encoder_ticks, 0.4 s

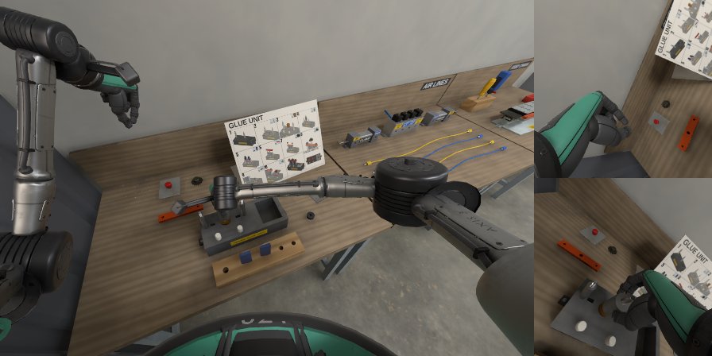R joints 67 10 -97 90 30 -66 76, 432 127 142, 0 1 -100, 94 34 1, 26, tips 16 26 125, 24 68 125, 7 66 125, -10 43 56, -22 41 51. L joints 41 30 -6 108 24 -106 -3, 521 320 400, 3 26 -97, -99 14 0, 0, tips 15 -38 124, 16 -56 125, 7 -43 75, -10 -40 66, -22 -39 60. Torso joints 419. Base. Head -2 47. Camera 83 -2 658, 68 -2 -74, -3 -100 0
2813,2156,941,3076,2392,1296,2911,26,16,26,125,24,68,125,7,66,125,-10,43,56,-22,41,51,2514,2392,1977,3276,2322,845,2017,0,15,-38,124,16,-56,125,7,-43,75,-10,-40,66,-22,-39,60,419,0,0,2048,2027,2584

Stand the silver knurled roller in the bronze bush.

2802,2153,936,3065,2380,1304,2914,12,18,51,117,23,55,122,6,55,120,-10,43,55,-21,41,51,2514,2392,1977,3277,2322,845,2018,0,15,-37,124,16,-56,126,7,-43,75,-10,-40,66,-21,-40,60,419,0,0,2048,2027,2584
